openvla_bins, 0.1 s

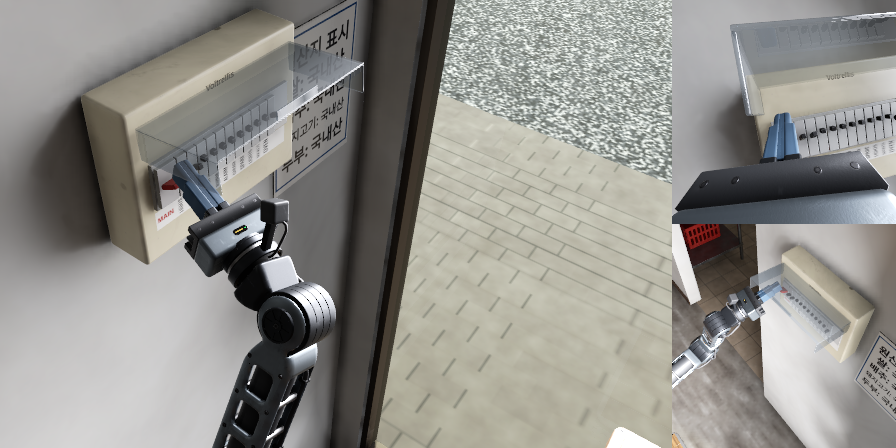R -183 -59 843, -62 -74 26, 73 -43 54, 0. Camera 2133, 6 -75 -66

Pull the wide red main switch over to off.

129 132 130 128 128 128 0
